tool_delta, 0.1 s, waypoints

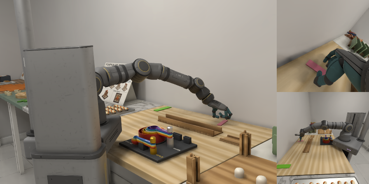R 393 423 1360, 18 96 24, 79 0 -62, 19, tips 14 17 90, 14 62 92, 5 36 63. Base. Camera 444, -1 19 98, 100 6 0

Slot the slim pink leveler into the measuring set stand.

R502501501500501500500t500500500i500500500m500500500 B500500500
